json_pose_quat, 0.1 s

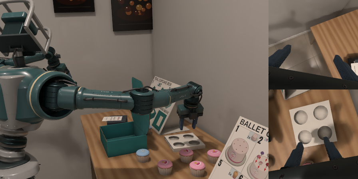R 596 -438 115, 20 27 -94, 80 -60 0, 52. L 419 363 298, 44 19 -88, 42 -91 1, 110. Base. Camera -379 -1047 557, 70 68 -21, 69 -72 -5
{"right": {"position": [0.596, -0.438, 0.115], "rotation": [0.077, -0.880, -0.443, -0.152], "gripper": 0.052}, "left": {"position": [0.419, 0.363, 0.298], "rotation": [0.050, -0.947, -0.208, -0.241], "gripper": 0.110}, "base": [0.000, 0.000, 0.000]}

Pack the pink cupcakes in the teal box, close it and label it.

{"right": {"position": [0.601, -0.434, 0.071], "rotation": [0.076, -0.882, -0.439, -0.153]}}
